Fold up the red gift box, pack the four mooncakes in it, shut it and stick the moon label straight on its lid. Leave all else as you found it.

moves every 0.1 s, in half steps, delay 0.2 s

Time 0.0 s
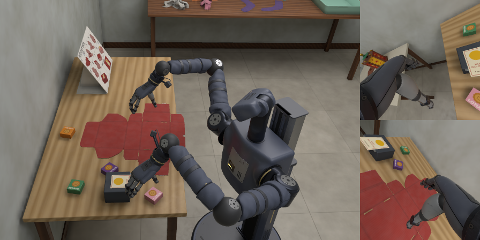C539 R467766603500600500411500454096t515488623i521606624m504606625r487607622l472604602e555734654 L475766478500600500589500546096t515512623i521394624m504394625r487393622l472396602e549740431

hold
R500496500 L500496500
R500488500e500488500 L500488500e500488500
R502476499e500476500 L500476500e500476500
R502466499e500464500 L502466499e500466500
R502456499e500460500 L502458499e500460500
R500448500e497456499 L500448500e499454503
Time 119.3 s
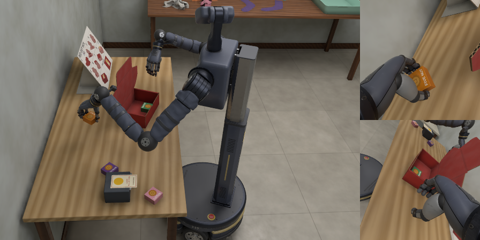C539 R475786723500600498472498404044t515517624i521576625m504576625r487577622l472578610e551764761 L400788609498600499582501442055t515489624i521419625m504419625r487419622l473422609e476776552

L608496487501536497500
L605496491501536497500
L587494515499536498500
L564494543499536498500
L546496563501538497500
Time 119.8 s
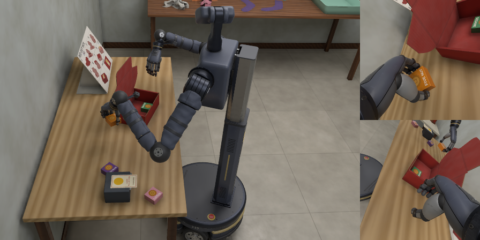C539 R475786723500600498472498404044t515517624i521576625m504576625r487577622l472578610e551764761 L430787606498600499558500418055t515489624i521419625m504419625r487419622l473422609e491777536

L540496572502538499500
L538496573500536500500
L540494572500536500500
L540494572502536499500
L538496573502536499500
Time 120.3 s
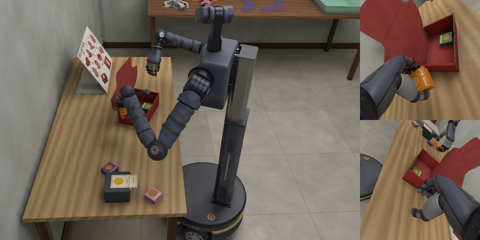C539 R475786723500600498472498404044t515517624i521576625m504576625r487577622l472578610e551764761 L443786622498600499527499404055t515489624i521419625m504419625r487419622l473422609e485778542

L538496573500538500500
L538494573500538500500
L538494573500536500500t498488499i500506500r500502499e473506571
L535502568502534499500
L527532547502524499500
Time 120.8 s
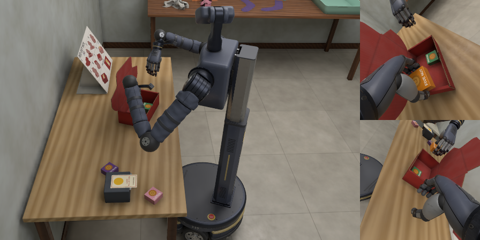C539 R475786723500600498472498404044t515517624i521576625m504576625r487577622l472578610e551764761 L454785642498600499492499400055t515489624i521419625m504419625r487419622l473422609e476779558

L516566526500512500500
L509590506
L503596498
L501588497
L500574500t501488499
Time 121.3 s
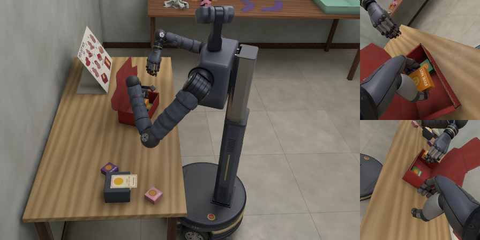C539 R475786723500600498472498404044t515517624i521576625m504576625r487577622l472578610e551764761 L460797653498600500473499404055t513489624i521419626m504419625r487418621l473422609e478784566

L501558502
L500542500
L500522500
hold
hold
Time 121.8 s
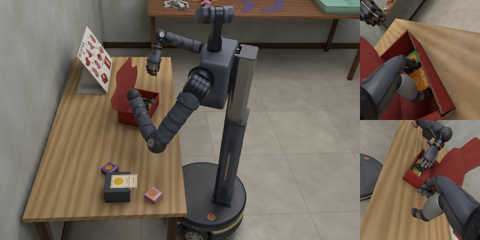C539 R475786723500600498472498404044t515517624i521576625m504576625r487577622l472578610e551764761 L460816653498600500474499404055t514489624i521419626m504419625r487419621l473422609e485788562

hold
Lt500494500i500503500m500502500r500501500
Lt500501500i500501500m500501500r500501500
Lt500501500i500499500m500498500r500498500l500498500
Lt500502500i500497500m500497500r500497500l500497500
Lt500503500i500495500m500496500r500495500l500495500
Lt500505500i500493500m500493500r500493500l500490500
Li500495500l500492500
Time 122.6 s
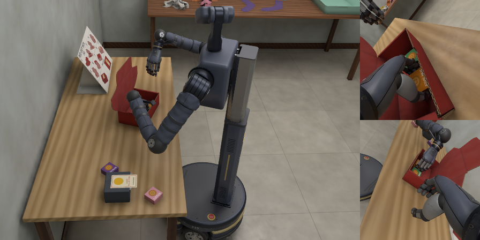C539 R475786723500600498472498404044t515517624i521576625m504576625r487577622l472578610e551764761 L460817653498600500474499404059t514492624i521417626m503417625r487417621l473420609e485788562

Lt501502500
Ll500498499
hold
hold
L500454500t500502500i500497500m501497500r500497500l499494498e488496507
